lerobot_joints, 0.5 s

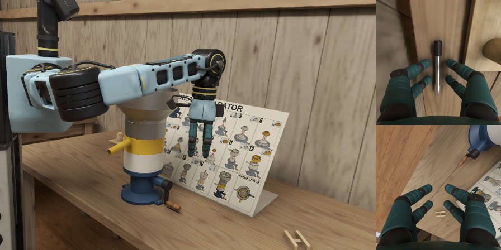R joints 105 75 -90 96 95 -104 -49, 450 -414 249, 0 0 -100, 34 94 0, 22, tips 19 -19 131, 19 19 131, -19 19 131, -19 -19 131. L joints 73 70 -93 58 -85 71 -161, 460 579 15, 0 0 -100, -84 -54 0, 28, tips 19 22 131, 19 -22 131, -19 -22 131, -19 22 131. Torso joints 620. Base. Camera 183 -1063 473, 33 92 -22, 94 -32 9
{"right_j1.pos": 104.7, "right_j2.pos": 75.4, "right_j3.pos": -89.5, "right_j4.pos": 96.0, "right_j5.pos": 95.2, "right_j6.pos": -104.3, "right_j7.pos": -48.7, "right_grip.pos": 20, "right_thumb_x.pos": 18.7, "right_thumb_y.pos": -18.6, "right_thumb_z.pos": 131.1, "right_index_x.pos": 18.6, "right_index_y.pos": 19.4, "right_index_z.pos": 131.0, "right_middle_x.pos": -18.6, "right_middle_y.pos": 18.6, "right_middle_z.pos": 131.1, "right_ring_x.pos": -18.6, "right_ring_y.pos": -19.0, "right_ring_z.pos": 130.9, "left_j1.pos": 73.2, "left_j2.pos": 70.4, "left_j3.pos": -92.9, "left_j4.pos": 57.8, "left_j5.pos": -84.7, "left_j6.pos": 71.0, "left_j7.pos": -160.8, "left_grip.pos": 25, "left_thumb_x.pos": 19.0, "left_thumb_y.pos": 21.9, "left_thumb_z.pos": 131.2, "left_index_x.pos": 18.6, "left_index_y.pos": -22.5, "left_index_z.pos": 130.9, "left_middle_x.pos": -18.6, "left_middle_y.pos": -21.9, "left_middle_z.pos": 130.9, "left_ring_x.pos": -18.6, "left_ring_y.pos": 22.0, "left_ring_z.pos": 131.0, "t1.pos": 619.9, "forward.pos": 0.0, "left.pos": 0.0, "turn_left.pos": 0.0}

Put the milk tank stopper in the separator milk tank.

{"right_j1.pos": 104.7, "right_j2.pos": 75.3, "right_j3.pos": -89.5, "right_j4.pos": 95.9, "right_j5.pos": 95.2, "right_j6.pos": -104.3, "right_j7.pos": -48.7, "right_grip.pos": 20, "right_thumb_x.pos": 18.7, "right_thumb_y.pos": -19.2, "right_thumb_z.pos": 130.7, "right_index_x.pos": 18.6, "right_index_y.pos": 20.1, "right_index_z.pos": 130.3, "right_middle_x.pos": -18.6, "right_middle_y.pos": 19.4, "right_middle_z.pos": 130.8, "right_ring_x.pos": -18.6, "right_ring_y.pos": -20.1, "right_ring_z.pos": 130.6, "left_j1.pos": 73.1, "left_j2.pos": 70.2, "left_j3.pos": -92.9, "left_j4.pos": 57.6, "left_j5.pos": -84.6, "left_j6.pos": 70.8, "left_j7.pos": -160.8, "left_grip.pos": 16, "left_thumb_x.pos": 19.0, "left_thumb_y.pos": 16.8, "left_thumb_z.pos": 131.2, "left_index_x.pos": 18.6, "left_index_y.pos": -17.5, "left_index_z.pos": 130.9, "left_middle_x.pos": -18.6, "left_middle_y.pos": -16.9, "left_middle_z.pos": 130.9, "left_ring_x.pos": -18.6, "left_ring_y.pos": 17.0, "left_ring_z.pos": 131.0, "t1.pos": 619.9, "forward.pos": 0.0, "left.pos": 0.0, "turn_left.pos": 0.0}
